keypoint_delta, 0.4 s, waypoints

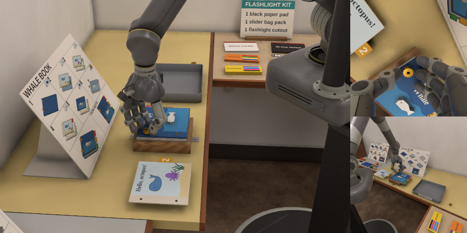R -92 722 1138, -2 100 2, -73 -3 68, 27, tips 0 -26 175, 30 24 178, 0 24 178, -30 24 178. Base. Camera 804, -1 52 85, 100 1 0

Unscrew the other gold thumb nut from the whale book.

R496501488472502509543496530t500501500i500499499m500500500r500500500 B500500500
